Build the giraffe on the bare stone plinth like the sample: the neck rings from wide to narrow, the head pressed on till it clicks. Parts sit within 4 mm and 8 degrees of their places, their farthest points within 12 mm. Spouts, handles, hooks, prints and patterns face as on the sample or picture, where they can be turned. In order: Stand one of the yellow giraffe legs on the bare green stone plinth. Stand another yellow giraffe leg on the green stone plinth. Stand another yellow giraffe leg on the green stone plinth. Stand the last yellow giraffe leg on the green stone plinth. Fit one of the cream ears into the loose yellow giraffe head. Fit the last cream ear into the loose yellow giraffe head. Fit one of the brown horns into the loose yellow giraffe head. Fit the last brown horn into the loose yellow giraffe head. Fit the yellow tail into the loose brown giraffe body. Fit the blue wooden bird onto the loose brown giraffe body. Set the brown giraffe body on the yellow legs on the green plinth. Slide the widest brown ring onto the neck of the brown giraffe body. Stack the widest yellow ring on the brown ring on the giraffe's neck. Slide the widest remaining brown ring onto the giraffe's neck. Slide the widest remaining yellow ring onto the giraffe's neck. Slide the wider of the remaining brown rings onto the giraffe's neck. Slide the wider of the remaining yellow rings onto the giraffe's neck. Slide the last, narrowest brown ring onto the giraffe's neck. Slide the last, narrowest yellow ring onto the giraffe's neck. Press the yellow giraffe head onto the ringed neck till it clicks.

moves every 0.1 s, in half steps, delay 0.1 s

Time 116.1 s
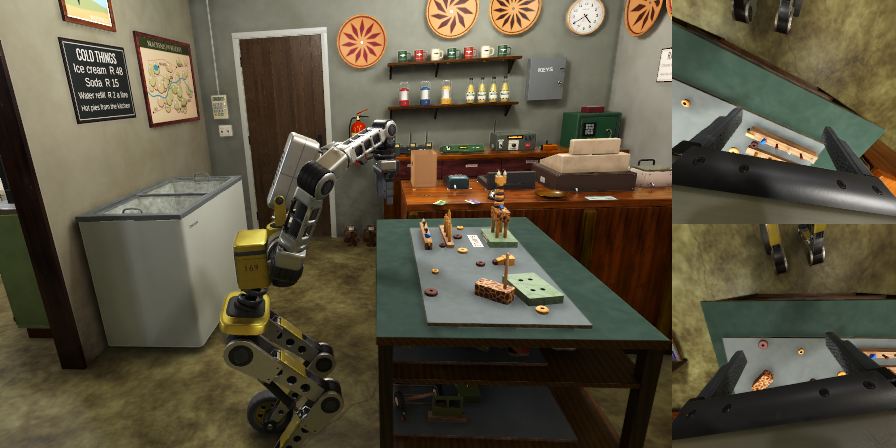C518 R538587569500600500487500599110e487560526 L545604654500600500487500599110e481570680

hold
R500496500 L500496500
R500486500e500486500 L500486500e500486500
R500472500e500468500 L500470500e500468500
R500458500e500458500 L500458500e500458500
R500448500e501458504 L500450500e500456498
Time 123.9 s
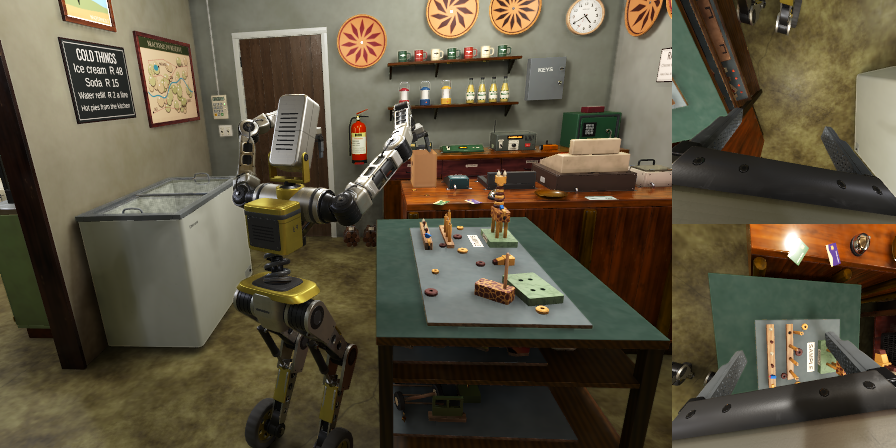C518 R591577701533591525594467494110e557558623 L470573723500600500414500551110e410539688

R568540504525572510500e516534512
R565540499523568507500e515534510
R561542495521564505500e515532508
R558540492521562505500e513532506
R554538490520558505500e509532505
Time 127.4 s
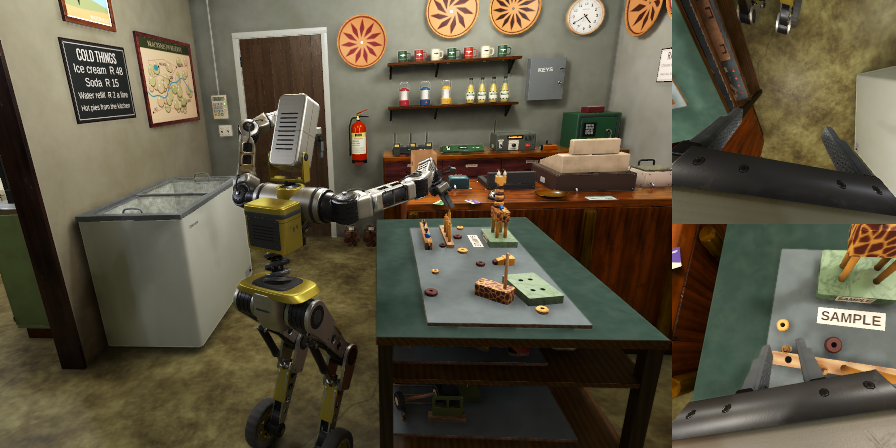C518 R624631694549586511523499403034e572589621 L470573723500600500414500551110e410539688

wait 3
R500512500
R500526500502500502500
R500544500
R500552500
R500544500
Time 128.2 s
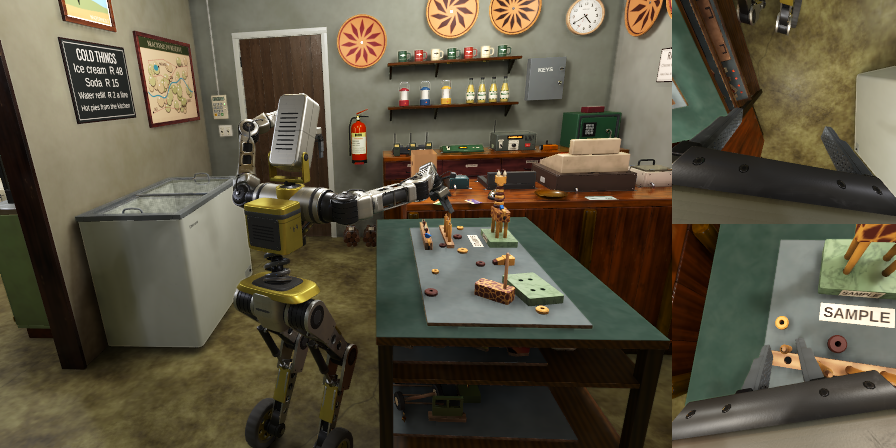C518 R623639695548587512523500403034e573593620 L470573723500600500414500551110e410539688

R500528500
R500514500
hold
R500500500
R500500500500500500466
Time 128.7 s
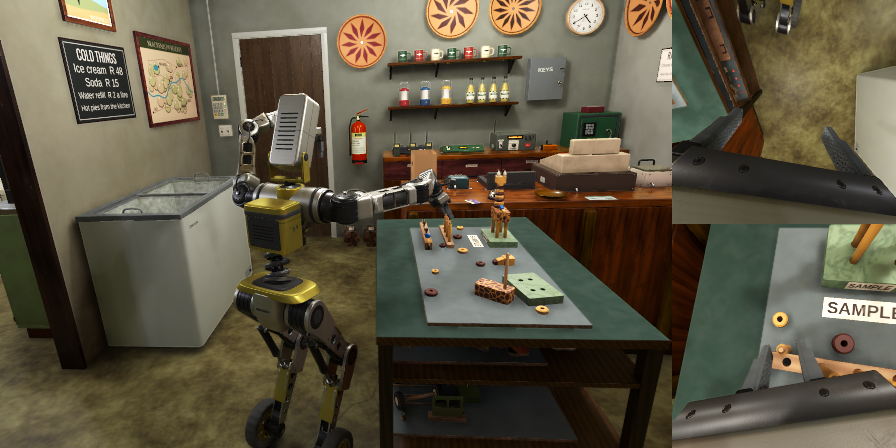C518 R624643695548587512523500403034e573595620 L470573723500600500414500551110e410539688

hold
hold
hold
R500498500
R500490500
R500482500
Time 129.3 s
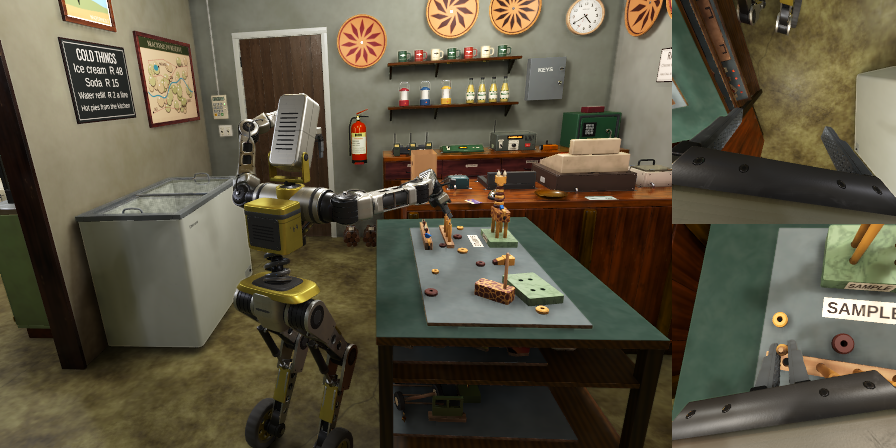C518 R624642695548587512523500403012e573594620 L470573723500600500414500551110e410539688

R500472500
R500466498
R503462482500504500500
R505460462500512500500
R509456435500520500500
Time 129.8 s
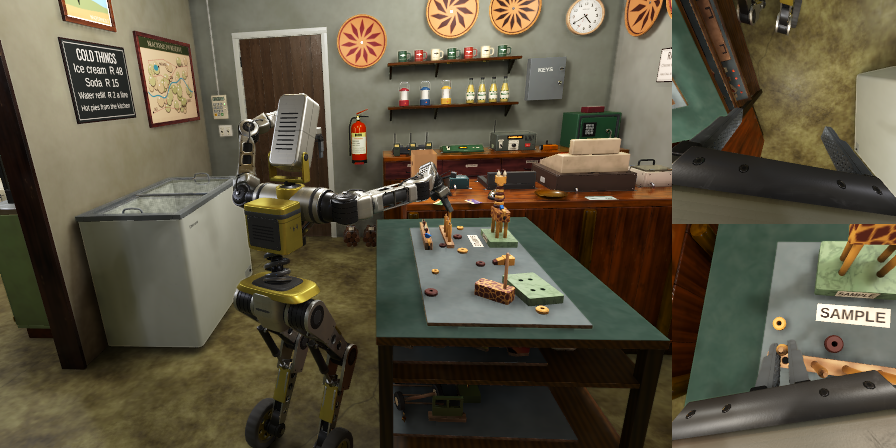C518 R624633690549587510519500402012e574590617 L470573723500600500414500551110e410539688

R510456415500526500500
R512462401500528500500
R513472397498530500500
R515484393498530502500
R514494391500530502500
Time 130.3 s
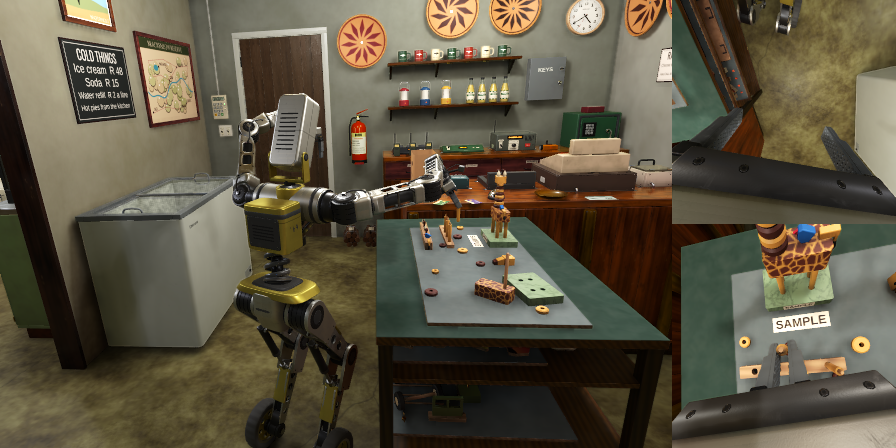C518 R628624664550587497493500400012e580587597 L470573723500600500414500551110e410539688

R514500391500530500500
R514506391498530500500
R514508391498528502500
R515508393500528500500
R513508393500530500500
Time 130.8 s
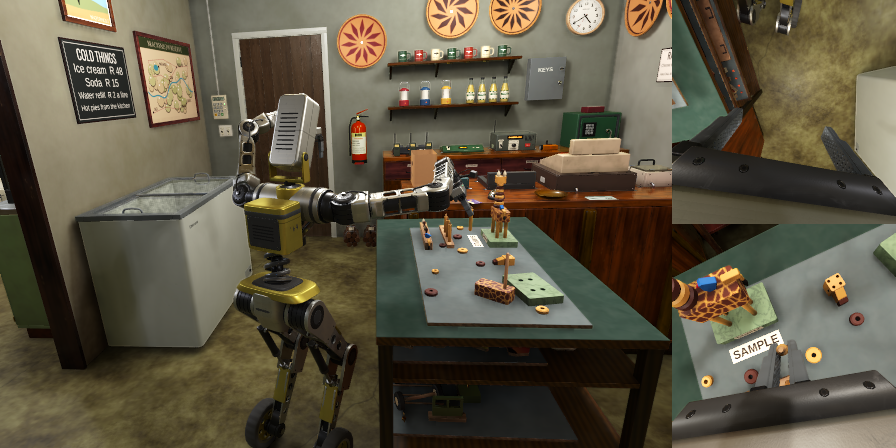C518 R631625634547587483466500406012e581590576 L470573723500600500414500551110e410539688

R513510393500530500500
R513510393500528500500
R514510391498528502500
R513508393500528502500
R513508393500530500500
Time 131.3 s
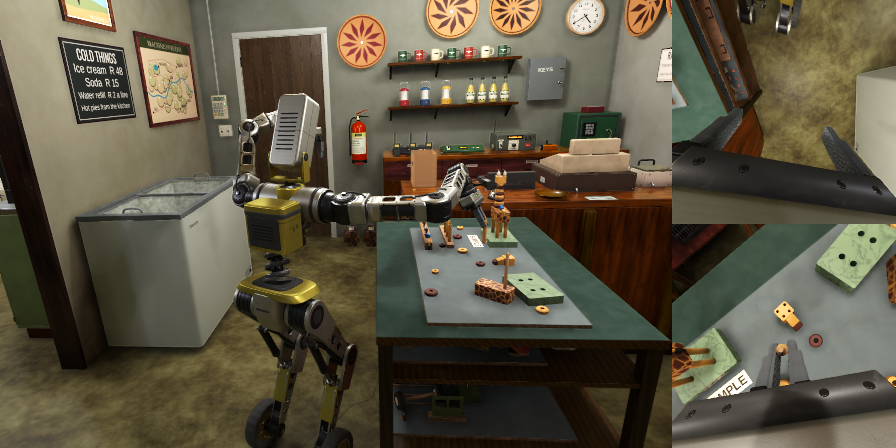C518 R635628604540587471442500419012e577594559 L470573723500600500414500551110e410539688

R513508393498530500500
R513508393498528500500
R513510393500528500500
R513508393500528500500
R513508395500528500500
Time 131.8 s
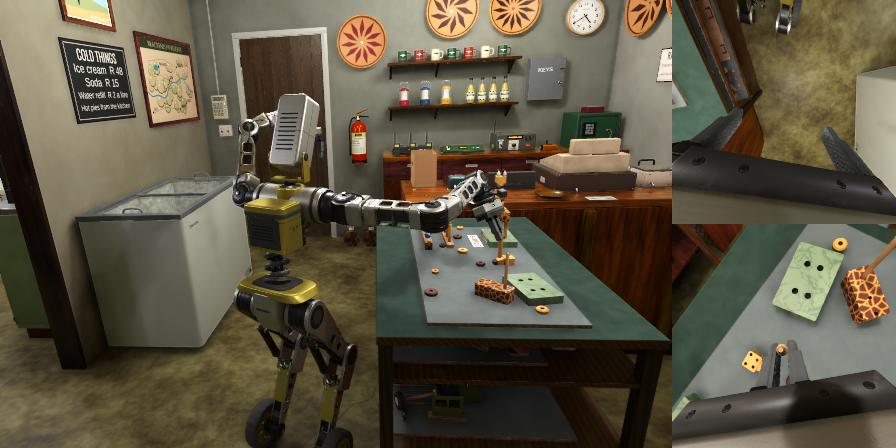C518 R639630574531587461422500438012e571597546 L470573723500600500414500551110e410539688

R513508395500528500500e480512473
R513508393498528500500e483512477
R513508397498528500500e488508484
R511508407500524498500e491504491
R509506421500520498500e497504493
